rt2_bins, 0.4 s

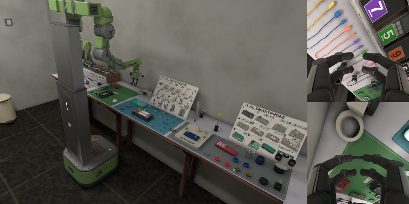R 473 -122 77, -6 9 -99, -83 -56 0, 19, tips 19 -18 131, 18 18 131, -18 12 128, -18 -11 128. L 364 490 143, 0 0 -100, 81 -58 0, 19, tips 19 17 131, 18 -17 131, -18 -17 131, -18 17 131. Base. Camera -815 -1389 807, 71 55 -45, 64 -77 7

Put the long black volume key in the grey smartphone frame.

0 118 119 134 127 128 144 245 128 128 128 128 128 128 128 128 128 128 128 128 128 128 128 128 128 128 218 128 128 128 128 128 128 128 128 128 128 128 128 128 128 128
